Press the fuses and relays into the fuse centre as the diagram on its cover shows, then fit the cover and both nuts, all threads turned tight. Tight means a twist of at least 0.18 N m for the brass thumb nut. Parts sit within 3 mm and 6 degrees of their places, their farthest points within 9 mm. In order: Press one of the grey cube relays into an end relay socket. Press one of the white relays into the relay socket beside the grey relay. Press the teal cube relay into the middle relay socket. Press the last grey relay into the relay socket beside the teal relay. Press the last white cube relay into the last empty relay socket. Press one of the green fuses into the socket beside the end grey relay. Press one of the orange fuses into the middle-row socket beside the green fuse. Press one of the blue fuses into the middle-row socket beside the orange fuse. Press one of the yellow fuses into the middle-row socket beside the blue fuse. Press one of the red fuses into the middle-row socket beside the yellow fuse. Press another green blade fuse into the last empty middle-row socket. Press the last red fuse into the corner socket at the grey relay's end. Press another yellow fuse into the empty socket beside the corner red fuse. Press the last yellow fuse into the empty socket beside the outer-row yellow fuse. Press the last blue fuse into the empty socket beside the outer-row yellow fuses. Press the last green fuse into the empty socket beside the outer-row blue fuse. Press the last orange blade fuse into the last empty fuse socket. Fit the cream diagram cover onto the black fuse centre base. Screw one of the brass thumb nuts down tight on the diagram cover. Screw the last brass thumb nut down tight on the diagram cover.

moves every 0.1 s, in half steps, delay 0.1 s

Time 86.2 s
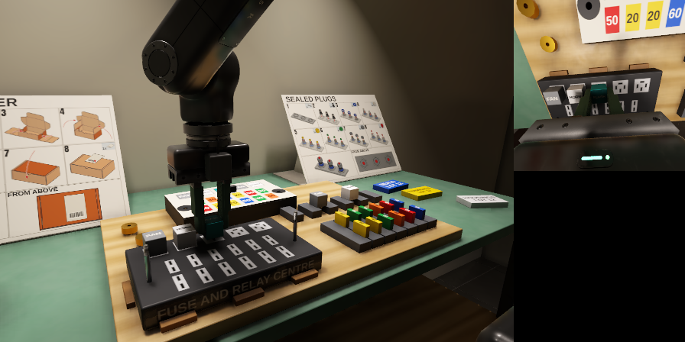C514 R486547360500600500588500548027e532416325

R502518500
R504502500
R504500500
R504498500
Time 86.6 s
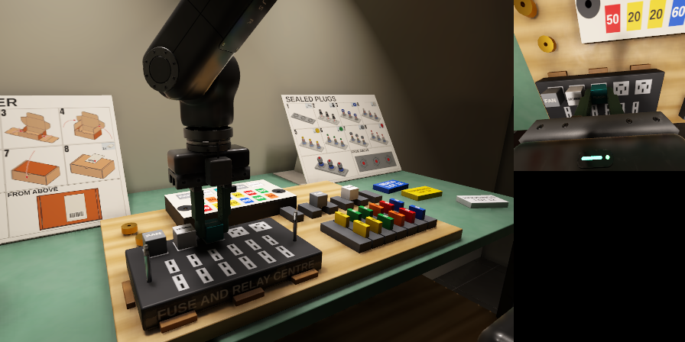C514 R486548360500600500588500548027e531417325

hold
hold
R502498500500500500510
R502498500500500500508
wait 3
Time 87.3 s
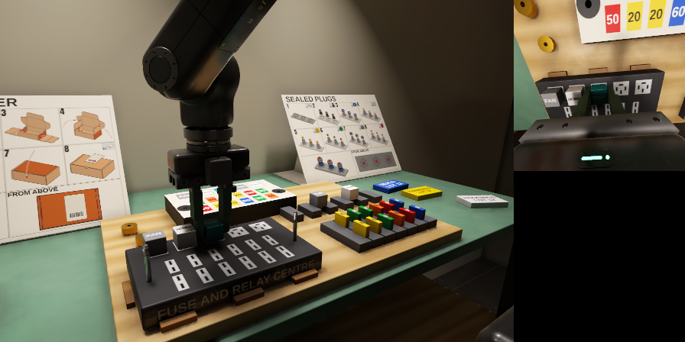C514 R486548360500600500588500548037e531417325

hold
R504486500
R504464500
R520450514
